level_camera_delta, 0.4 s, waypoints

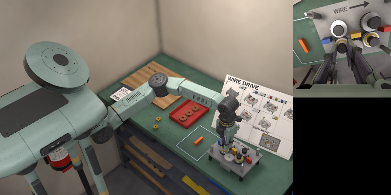R 245 1216 1000, 0 100 0, 52 0 -86, 23. Camera 1335, -7 66 75, 99 10 0

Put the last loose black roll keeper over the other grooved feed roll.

R500509500500500500491
